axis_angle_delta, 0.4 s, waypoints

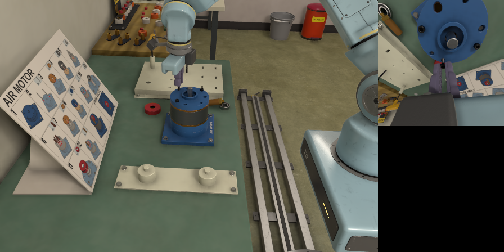R 526 -227 128, 0 -3 -100, 28 96 -3, 8. Base. Camera 463 624 574, 3 -81 -58, -100 -5 2

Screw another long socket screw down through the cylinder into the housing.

position: 0.0 0.0 -1.5; rotation: 0.00 0.01 1.00 2.3; gripper: 0.0
base: 0.0 0.0 0.0
